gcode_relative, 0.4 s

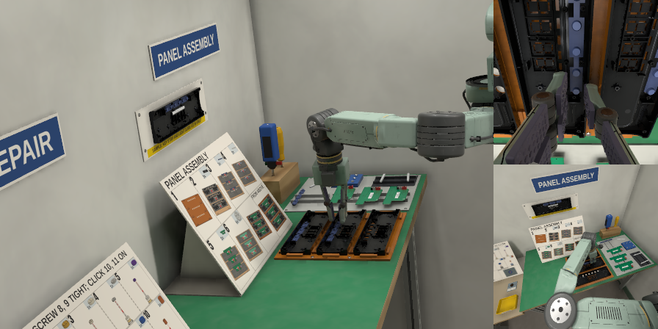R 603 148 36, 2 -13 -99, 99 13 0, 17. Base. Camera -59 1842 694, 45 -85 -27, -89 -44 -13

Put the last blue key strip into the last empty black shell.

G91 G1 X0.1 Y-0.1 Z15.2 A0.0 B0.0 C0.0 S28.6
